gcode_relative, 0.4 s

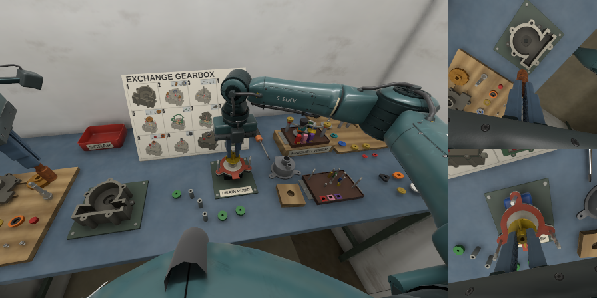R 474 -95 972, -1 0 -100, 1 -100 0, 15. L 391 328 1102, 1 0 -100, -91 -42 -1, 5. Base. Head -9 45. Camera 109 -12 1355, 70 -11 -70, -15 -99 0

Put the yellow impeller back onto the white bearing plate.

T1 G91 G1 X0.1 Y0.4 Z-10.2 A0.0 B0.0 C0.0 S0.1
T2 G91 G1 X0.0 Y0.0 Z0.0 A0.0 B0.0 C0.0 S0.0
